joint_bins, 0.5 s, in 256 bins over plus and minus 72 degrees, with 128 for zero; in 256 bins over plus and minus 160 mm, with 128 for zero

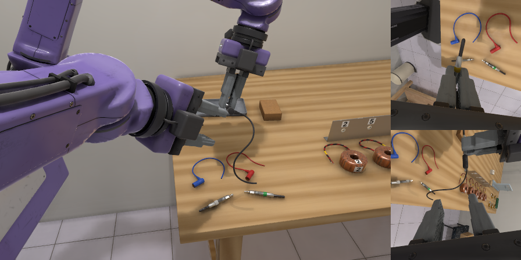R joints 138 21 71 120 65 42 -29, 434 122 239, 55 61 -57, 38 43 82, 40. L joints 157 6 -8 90 44 -104 -62, 466 271 197, -29 -29 -91, 94 8 -32, 9. Torso joints 628. Camera 450 -255 494, -9 81 -57, 100 8 -4

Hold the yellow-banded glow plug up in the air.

125 125 127 125 125 127 130 109 126 121 129 129 145 120 167 0 128
